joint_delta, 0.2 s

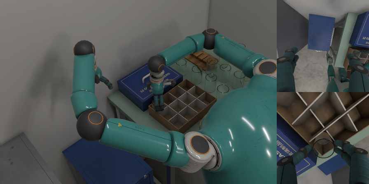R joints 105 39 -69 101 89 -92 -56, 451 -4 886, -1 1 -100, -77 64 1, 60, tips 0 -39 145, 12 38 147, -12 38 146. L joints 132 72 -89 84 -67 98 -49, 540 254 1075, 0 0 -100, 0 -100 0, 126, tips 0 75 145, 12 -74 147, -12 -74 147. Torso joints 411. Base. Camera -235 689 1968, 53 -45 -72, -70 -70 -8

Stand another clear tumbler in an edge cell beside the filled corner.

R504501496500504503500501t500500500i500501500m500501500 B500500500
